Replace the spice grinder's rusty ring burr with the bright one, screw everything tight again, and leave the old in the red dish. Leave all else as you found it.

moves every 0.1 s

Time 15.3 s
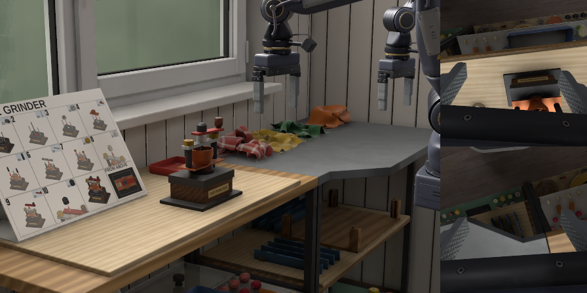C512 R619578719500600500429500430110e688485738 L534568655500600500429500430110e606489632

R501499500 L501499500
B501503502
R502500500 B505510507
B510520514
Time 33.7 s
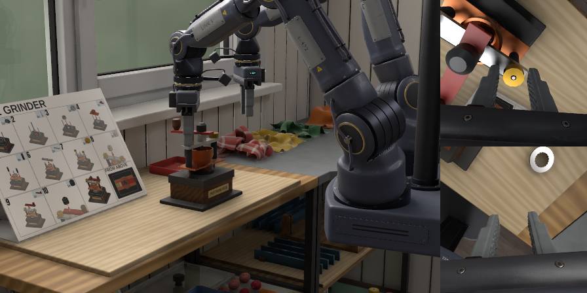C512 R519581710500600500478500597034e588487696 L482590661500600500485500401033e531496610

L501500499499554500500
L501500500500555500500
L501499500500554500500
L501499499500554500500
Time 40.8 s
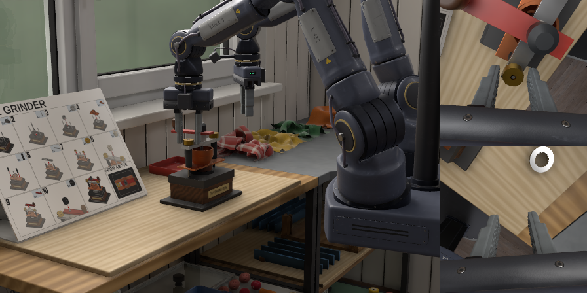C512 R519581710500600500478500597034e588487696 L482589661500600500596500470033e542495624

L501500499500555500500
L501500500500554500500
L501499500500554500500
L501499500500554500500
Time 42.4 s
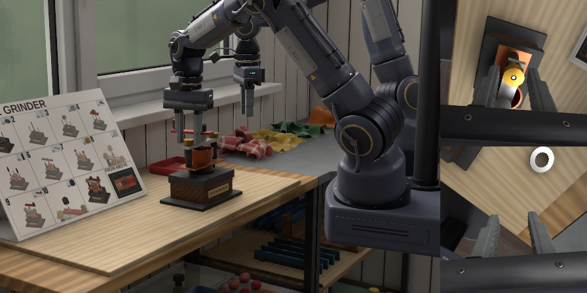C512 R519581710501600500478500597034e588487696 L482589661500600500411500546033e524499602

L501499499500554500500
L501499500500555500500
L501499500500554500500
L501500500500555500500
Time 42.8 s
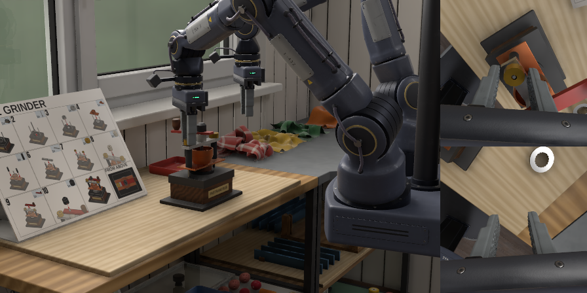C512 R519581710501600500478500597034e588487696 L482589660500600500475500597033e521502598

L501500500500554500500
L501500500500554500500
L501499499500555500500
L501499499500555500500
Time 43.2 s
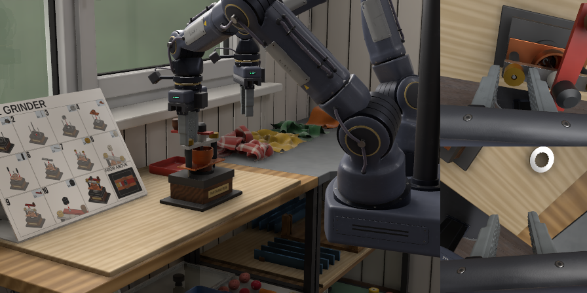C512 R519581710501600500478500597034e588487696 L482589660500600500554500584033e517505595

L501499500500550500467
L501500500500531500500
hold
hold
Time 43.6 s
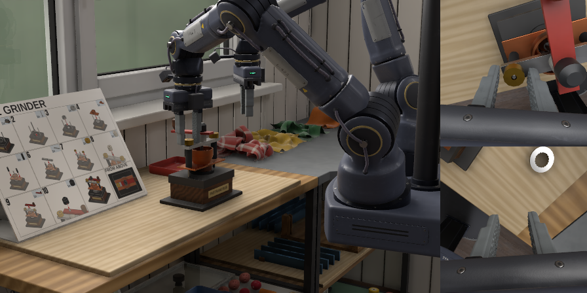C512 R519581710501600500478500597034e588487696 L482590660500600500581500558029e514508593

hold
hold
hold
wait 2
L501499500500477501500
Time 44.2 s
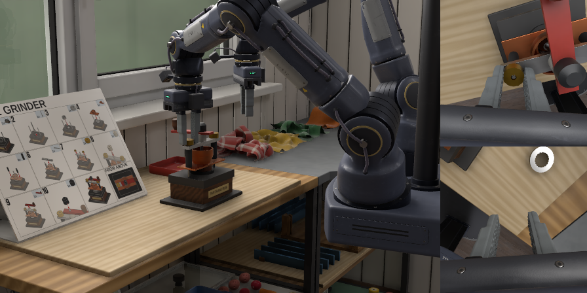C512 R519581710501600500478500597034e588487696 L482590661500600500578500563023e514507593

L501499500500454501500
L501499500500448500500
L501499499500446500500
L501499499500446500500
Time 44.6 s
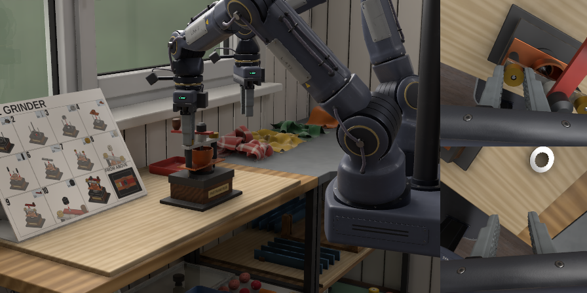C512 R519581710501600500478500597034e588487696 L482590661500600500509500600023e518504596

L501499499500446500500
L501499499500447500500
L501499499500446500500
L501499499500446501500
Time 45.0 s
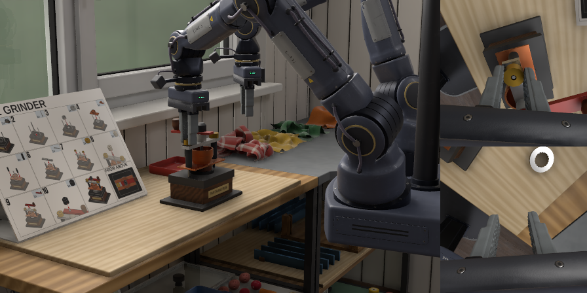C512 R519581710501600500478500597034e588487696 L482590661500600500434500575023e522501600

L501499499500446501500
L501499499500445500500
L501499499500446500500
L501499499500445500500
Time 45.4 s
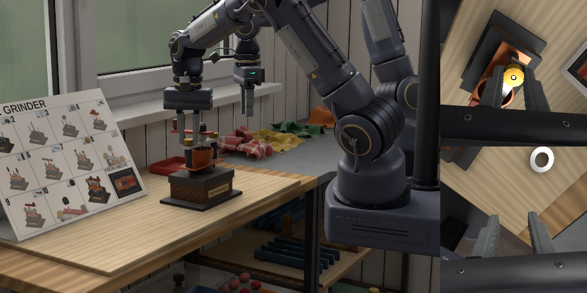C512 R519581710501600500478500597034e588487696 L482589661500600500400500502023e526499603

L501499499500447500500
L501499499500446500500
L501499499500446500500
L501499499500447500500
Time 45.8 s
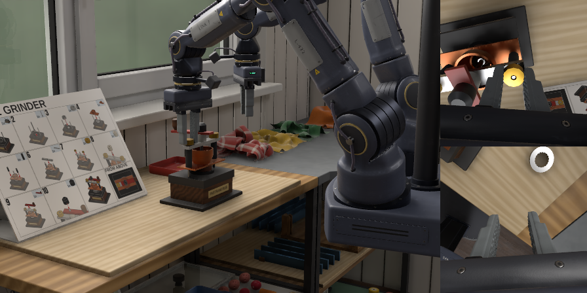C512 R519581710501600500478500597034e588487696 L482589661500600500430500428023e529497608

L501499499500446500500
L501499499500447501500
L502499499500446501500
L502499499500447500500
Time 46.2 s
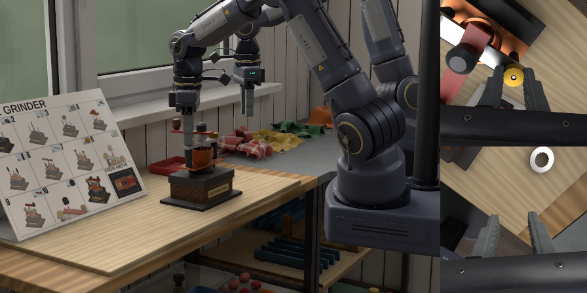C512 R519581710501600500478500597034e588487696 L482589661500600500505500400022e534495612

L502499499500446500500
L502499499500446500500
L502499499500445500500
L502499499500446500500
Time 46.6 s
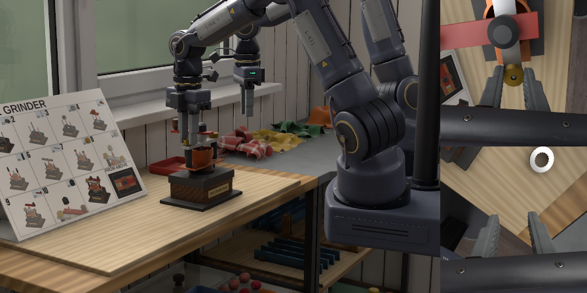C512 R519581710501600500478500597034e588487696 L482589661500600500576500435022e538495618

L501499500500447500500
L501499500500445500500
L501499500500447501500
L501499500500447501500
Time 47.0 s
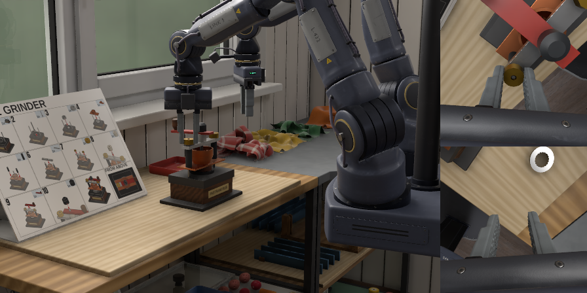C512 R519581710501600500478500597034e588487696 L482589661500600499599500512022e542495625

L501499499500446500500
L501499499501446500500
L501499500500450501500
L501498500500469500500e510505516
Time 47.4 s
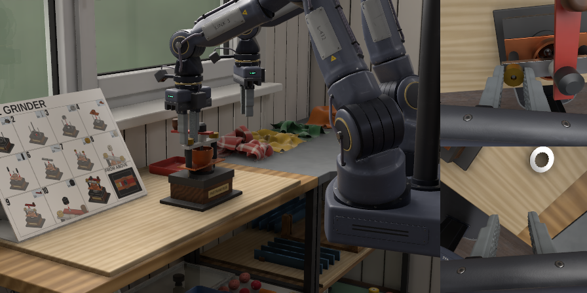C512 R519581710501600500478500597034e588487696 L482589661500600500564501576022e547496632

L501496500500488500500
hold
hold
L501499499
hold
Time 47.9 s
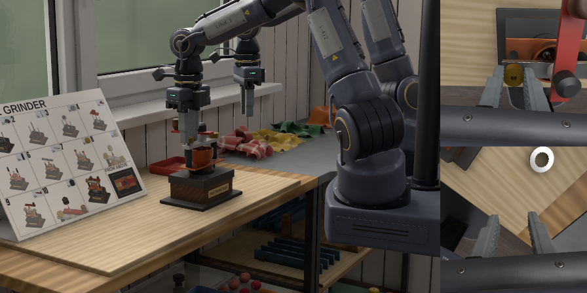C512 R519581710501600500478500597034e588487696 L482588661500600500561500579022e549497634

R500499498 L501497499
R494499490500501500500 L501488499
R486500481500503500500 L500479498500501500500
R478500471500505500500 L498476493500504500500
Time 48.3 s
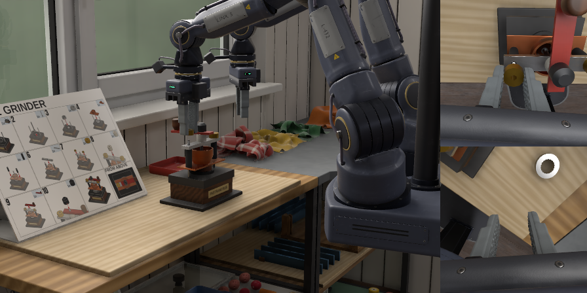C512 R515581704501600500481500598034e585488694 L482582660500600500562500578022e550496632

R472500464500506501500 L494479487500508500500
R470500461500506501500e475511471 L489493479500511500500
R471500463500506500500e474513462 L487511473500514500500
R474500467500505500500e477514461 L487528473500516500500
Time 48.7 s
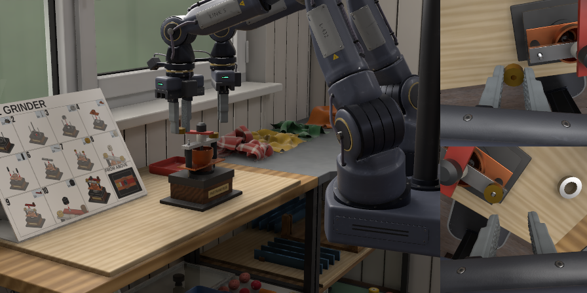C512 R501581688501600500490500599034e575492681 L477582651500600500575500566022e547494627

R481500475500504501500e484513468 L488540477500516500500
R490500487e491509481 L490546479500517500500
R498499497 L491545480500517501500
L491546479500517501500
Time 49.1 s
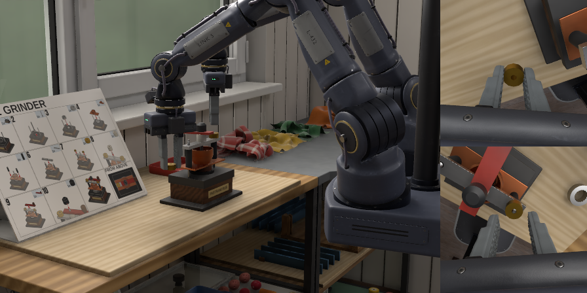C512 R497581683500600500493500600034e571496672 L472603641500600500590500544022e536498625

L490546479500517500500
L491540482500515500500
L493535485500513501500
L496527490500509501500
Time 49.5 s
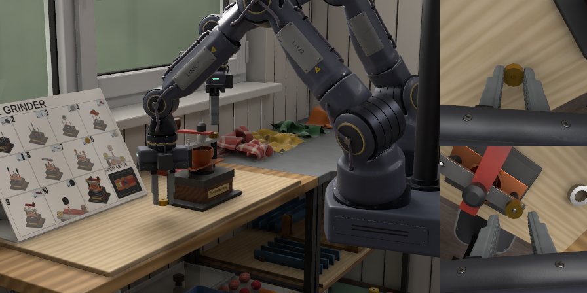C512 R497581683500600500492500600034e571495672 L468621634500600499597500524022e525506624

L498519495500504500500
L500514498
L501511500501500500514
L502506500
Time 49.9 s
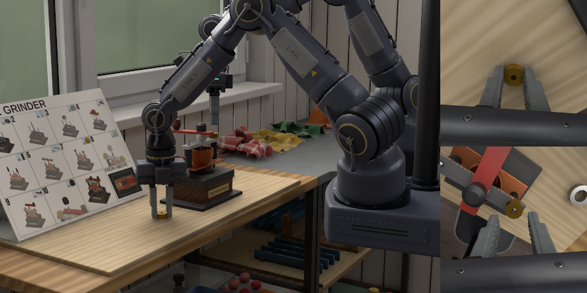C512 R497581683500600500492500600034e571495672 L468627633500600500598500522022e520510624

L501501500
hold
hold
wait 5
L501499501
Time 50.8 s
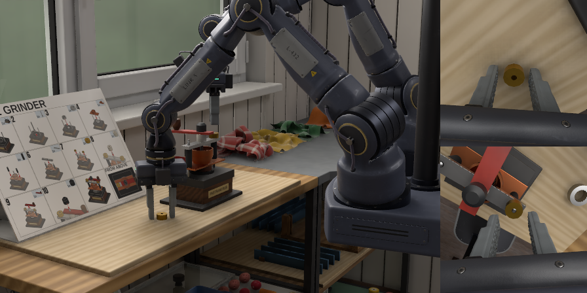C512 R497581683500600500492500600034e571495672 L468627633500600500598500522036e520510624

hold
hold
hold
R501508500e495504494
R501517500e492508489
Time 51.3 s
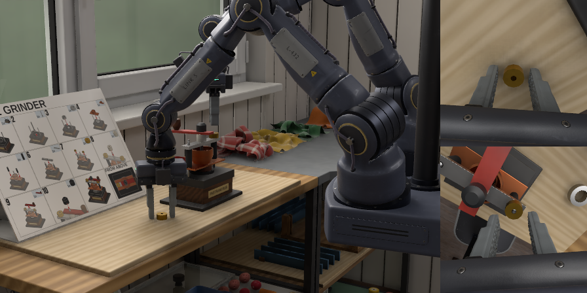C512 R497583683500600500492500600034e570496671 L468627633500600500598500522036e520510624

R501519500e491508492
R501516500500500500467
R501510501
R501503500500499500500
